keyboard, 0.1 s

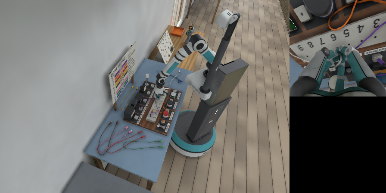R 184 1309 1131, 0 100 0, -100 0 6, 6, tips 0 -5 143, 8 -8 145, 15 0 144, 9 9 140, -3 4 140. Base. Camera 2196, 3 76 65, 100 -4 0

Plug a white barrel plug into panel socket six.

> z30
